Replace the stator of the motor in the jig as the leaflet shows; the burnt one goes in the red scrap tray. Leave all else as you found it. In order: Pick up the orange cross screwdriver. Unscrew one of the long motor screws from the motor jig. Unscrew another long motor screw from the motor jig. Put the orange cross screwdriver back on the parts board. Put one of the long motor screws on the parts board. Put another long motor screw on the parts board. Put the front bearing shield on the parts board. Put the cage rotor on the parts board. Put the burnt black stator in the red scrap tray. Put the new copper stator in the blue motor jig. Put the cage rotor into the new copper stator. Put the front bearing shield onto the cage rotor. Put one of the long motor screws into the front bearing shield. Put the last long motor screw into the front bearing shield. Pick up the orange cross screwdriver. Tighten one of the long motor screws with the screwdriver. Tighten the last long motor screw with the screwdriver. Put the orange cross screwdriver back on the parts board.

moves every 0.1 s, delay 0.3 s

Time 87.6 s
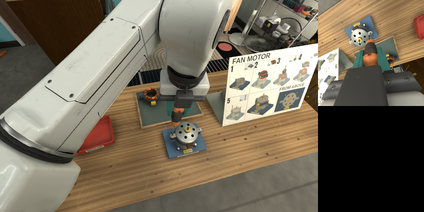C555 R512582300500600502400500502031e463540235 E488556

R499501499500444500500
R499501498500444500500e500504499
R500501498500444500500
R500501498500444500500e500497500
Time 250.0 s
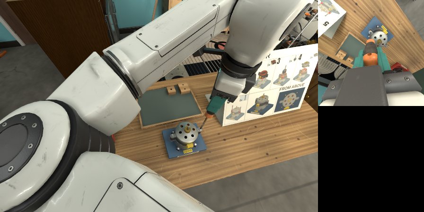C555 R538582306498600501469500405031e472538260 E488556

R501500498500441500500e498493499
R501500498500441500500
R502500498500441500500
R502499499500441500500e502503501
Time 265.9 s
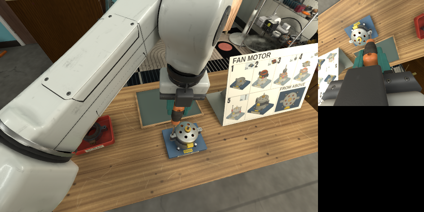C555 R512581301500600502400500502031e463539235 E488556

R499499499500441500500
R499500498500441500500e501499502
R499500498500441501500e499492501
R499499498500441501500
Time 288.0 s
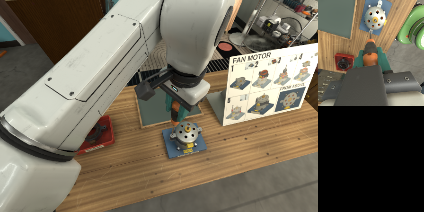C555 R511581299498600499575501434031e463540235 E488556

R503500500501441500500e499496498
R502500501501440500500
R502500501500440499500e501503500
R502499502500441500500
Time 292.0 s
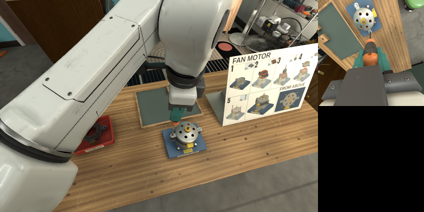C555 R510582300498600500492500400031e463539235 E488556

R500504501500512500500
R500504501500512500500
R501504500501513501500
R500500500500497500500
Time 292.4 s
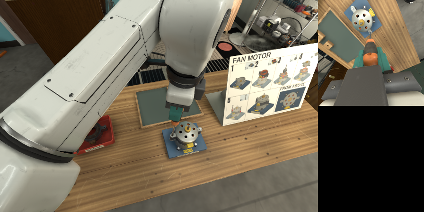C555 R511582300498600501477500403031e463540235 E488556

hold
hold
hold
hold
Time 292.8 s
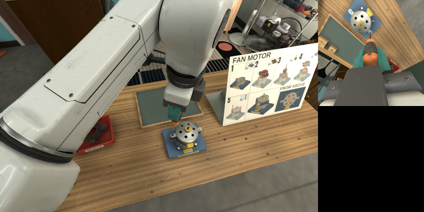C555 R510582300498600500473500404031e463541235 E488556

R501486501
R503476505501498498500e501496507
R510483521502491493500e504498516
R518501539502485487500e507502523
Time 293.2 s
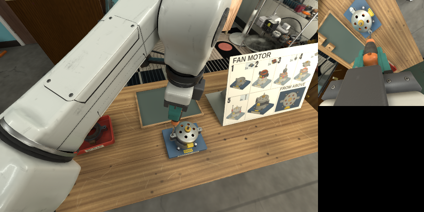C555 R511582300498600500473500404031e463541235 E488556

R523511550501482483500e509504527
R524513553501480482500e512514528
R523515554500480481500e515522529
R522517552499481481500e518528528
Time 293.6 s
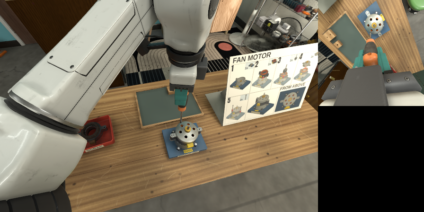C555 R517578314514599503491505400031e466540244 E488556

R515529542499484485500e519537520
R507541529499489489500e516539509
R499546514500494494500e511534499
R494543504e506525492
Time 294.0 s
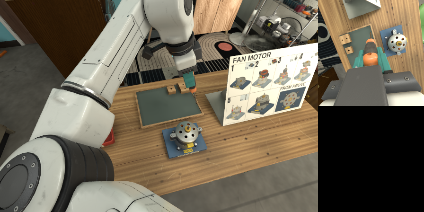C555 R525584333535593508516502401031e471547254 E488556

R492534498500499501500e503516492
R489525497499500502500e500508493
R482519495499500505500
R474518494499500508500
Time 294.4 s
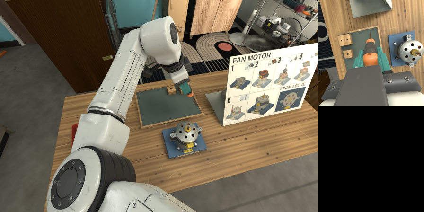C555 R524602338541591510524500403031e476561255 E488556

R470523492497500511500
R471526493497500513500
R474527493497500512500
R475528493497500512500
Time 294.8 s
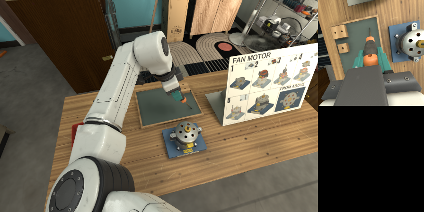C555 R516610336536593509524500403032e475563252 E488556

R478529494497500512500
R480531495497500512500e500498502
R483532495497500511500
R485532496497500511500
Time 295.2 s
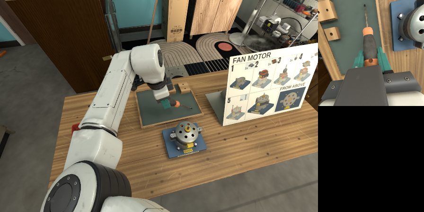C555 R505620334523597506524500403032e474563250 E488556

R488532497497500511500
R490530498498500511500
R493523498499500508500
R495515498499500506500
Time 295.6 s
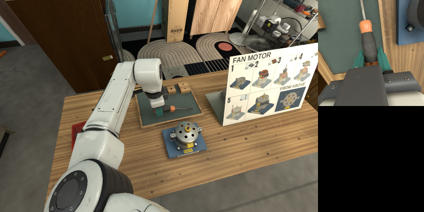C555 R498634332509600502524500403032e476565251 E488556

hold
R499502500
hold
hold
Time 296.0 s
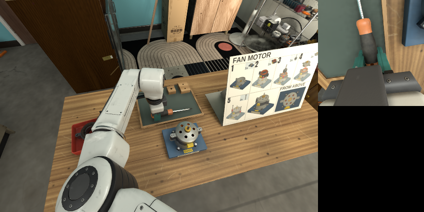C555 R496641331502600501524500403031e477566251 E488556

R499502500
R499504500
R499505500
R500499500500500500500
R500499500500500501500
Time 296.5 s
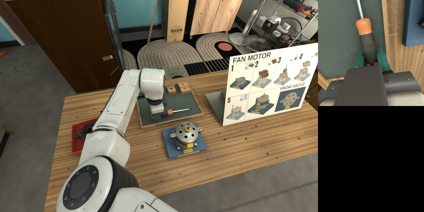C555 R496642331502600501523500403031e477567252 E488556

hold
hold
hold
hold
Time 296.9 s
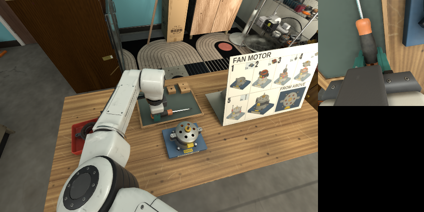C555 R496642331501600501523500403031e477567252 E488556

R500500500499499501517
hold
hold
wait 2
R500499500500500501500
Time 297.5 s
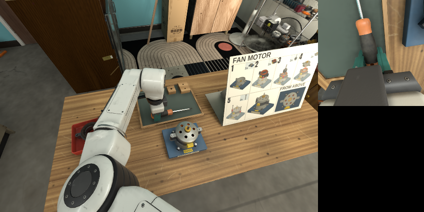C555 R496642331501600500524500403031e477566252 E488556

R500497500
R501484500
R501468500
R501454500
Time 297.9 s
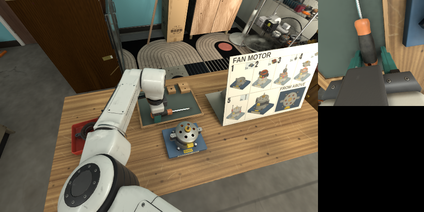C555 R496642331500600500524500403048e477566252 E488556

R500447500e489473500
R501444500e490470502
R501445500e491471501
R501451500
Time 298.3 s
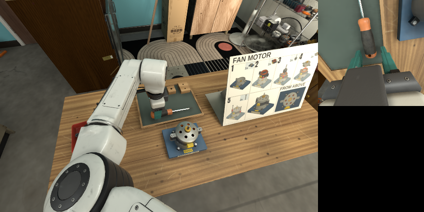C555 R496630331500600500524500403048e475561252 E488556

R500459500
R501471500
R501483500
R500493500
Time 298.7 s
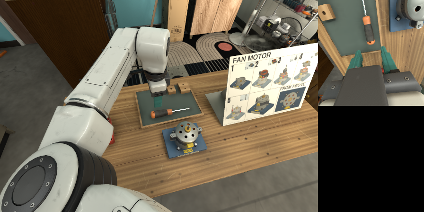C555 R496608331500600500524500403048e471550252 E488556

hold
hold
hold
hold
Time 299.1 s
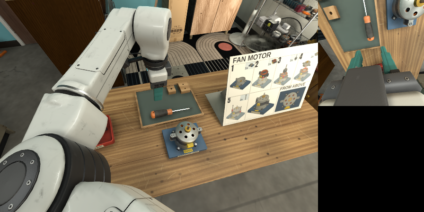C555 R497599331500600500524500403048e470546253 E488556

hold
hold
hold
hold
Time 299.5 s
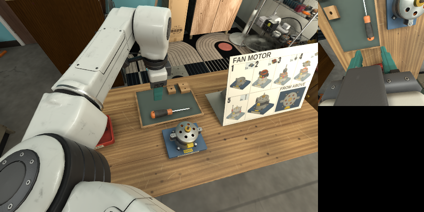C555 R497599331500600500524500403048e470546253 E488556

hold
hold
hold
hold
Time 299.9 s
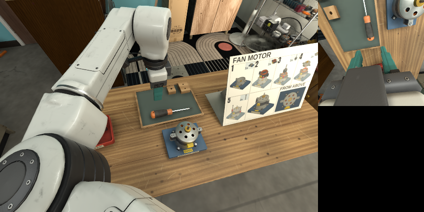C555 R497599331500600500524500403048e470546253 E488556

done
